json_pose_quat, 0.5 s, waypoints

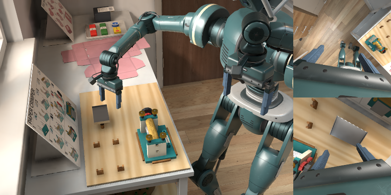R 400 -452 113, 9 2 -100, 16 -99 -1, 86. L 405 217 478, 0 0 -100, 0 -100 0, 110. Base. Camera 1103 657 1065, -51 -63 -58, -75 66 -4
{"right": {"position": [0.400, -0.452, 0.113], "rotation": [0.008, -0.995, -0.082, -0.048], "gripper": 0.086}, "left": {"position": [0.405, 0.217, 0.478], "rotation": [0.000, 1.000, 0.001, 0.000], "gripper": 0.110}, "base": [0.000, 0.000, 0.000]}

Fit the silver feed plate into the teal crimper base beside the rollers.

{"right": {"position": [0.440, -0.476, 0.109], "rotation": [0.000, -0.971, 0.240, 0.002]}, "left": {"position": [0.404, 0.218, 0.478]}, "base": [0.000, 0.000, 0.001]}
